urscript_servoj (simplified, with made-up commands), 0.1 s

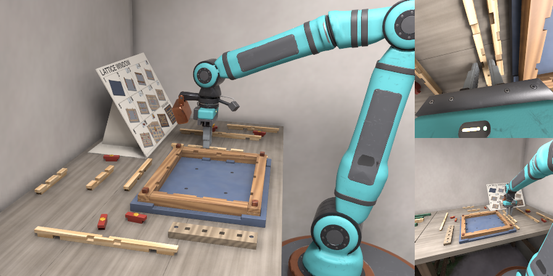R joints 19 -13 127 0 67 -13, 469 -138 830, 0 0 -100, 11 99 0, 24. Camera 398 1089 1264, 5 -95 -32, -100 -7 4
servoj([0.3288, -0.2323, 2.2085, 0.0049, 1.1641, -0.2225])
rq_move(199)

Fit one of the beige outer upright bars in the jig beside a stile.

servoj([0.3273, -0.2243, 2.2269, 0.0051, 1.1372, -0.2211])
